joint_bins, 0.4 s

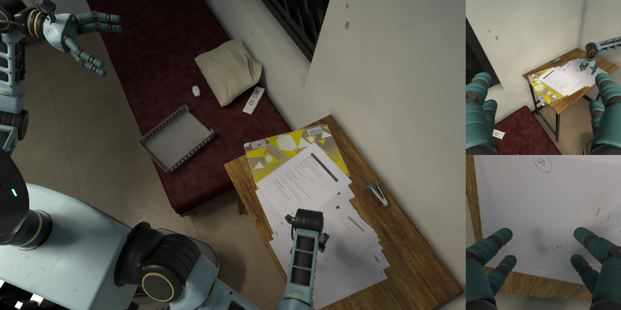R joints -44 58 23 107 -133 83 -146, 259 -538 817, -12 -23 -97, 88 -48 0, 68, tips 19 -42 131, 19 42 131, -19 42 131, -19 -42 131. L joints 53 35 -13 104 -77 83 -122, 486 100 1291, 18 -93 -32, -98 -16 -9, 112, tips 19 66 131, 19 -66 131, -19 -66 131, -19 66 131. Torso joints 754. Camera 85 -377 1814, 38 17 -91, 32 -95 -4

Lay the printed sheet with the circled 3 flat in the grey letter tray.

143 130 101 110 124 113 129 156 128 128 128 128 128 128 128 128 128 128 128 128 128 128 128 128 128 128 128 255 128 128 128 128 128 128 128 128 128 128 128 128 128
